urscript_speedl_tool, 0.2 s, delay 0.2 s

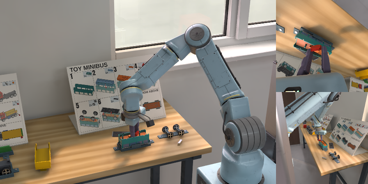R -24 932 1579, 3 100 8, -46 9 -88, 25. Camera 1016, 0 43 90, 100 0 0

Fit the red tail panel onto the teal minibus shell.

speedl(in_tool([-0.095, 0.012, -0.004, 0.09, -0.14, -1.29]), a=5)
rq_move(188)
